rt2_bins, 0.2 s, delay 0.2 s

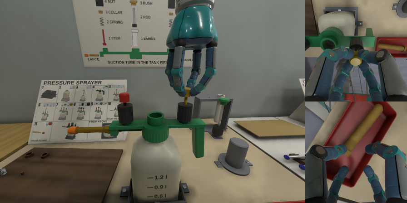R 286 -326 92, 3 46 -89, 100 -7 -1, 43, tips 0 -29 123, 29 0 123, 0 28 123, -28 0 123. L 383 -58 281, -1 0 -100, 76 -65 -1, 14, tips 0 13 123, 14 0 122, 0 -15 124, -14 0 123. Base. Head 2 17. Camera 170 3 320, 95 3 -30, 3 -100 0

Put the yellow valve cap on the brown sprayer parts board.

0 128 129 128 128 128 128 167 128 128 128 128 128 128 128 128 128 128 128 128 120 157 135 128 128 126 255 128 128 128 128 128 128 128 128 128 128 128 128 128 128 128 128 128
